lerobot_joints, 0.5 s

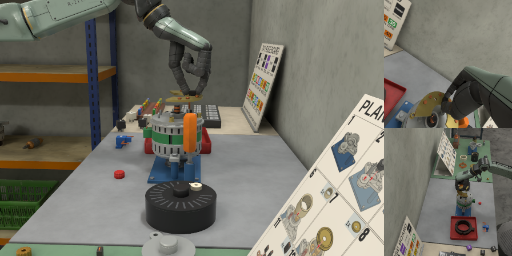R joints 18 12 99 -10 -72 15, 634 -197 204, 5 -3 -100, 84 -54 6, 2, tips 19 41 148, 22 71 150, 8 54 76, -14 52 67. Torso joints 817. Base. Camera 238 -950 323, 45 86 -25, 89 -46 2
{"j1.pos": 18.0, "j2.pos": 11.6, "j3.pos": 99.2, "j4.pos": -10.2, "j5.pos": -71.8, "j6.pos": 14.6, "grip.pos": 2, "thumb_x.pos": 19.4, "thumb_y.pos": 40.9, "thumb_z.pos": 148.0, "index_x.pos": 21.5, "index_y.pos": 70.9, "index_z.pos": 149.8, "middle_x.pos": 8.2, "middle_y.pos": 53.9, "middle_z.pos": 76.2, "ring_x.pos": -13.5, "ring_y.pos": 52.2, "ring_z.pos": 67.3, "t1.pos": 817.2, "forward.pos": 0.0, "left.pos": 0.0, "turn_left.pos": 0.0}

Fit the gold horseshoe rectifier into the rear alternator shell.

{"j1.pos": 17.9, "j2.pos": 11.5, "j3.pos": 98.9, "j4.pos": -10.3, "j5.pos": -71.5, "j6.pos": 14.7, "grip.pos": 0, "thumb_x.pos": 23.5, "thumb_y.pos": 64.6, "thumb_z.pos": 139.6, "index_x.pos": 25.3, "index_y.pos": 48.6, "index_z.pos": 141.2, "middle_x.pos": 8.1, "middle_y.pos": 53.0, "middle_z.pos": 76.8, "ring_x.pos": -13.5, "ring_y.pos": 52.3, "ring_z.pos": 67.3, "t1.pos": 817.3, "forward.pos": 0.1, "left.pos": 0.0, "turn_left.pos": 0.0}
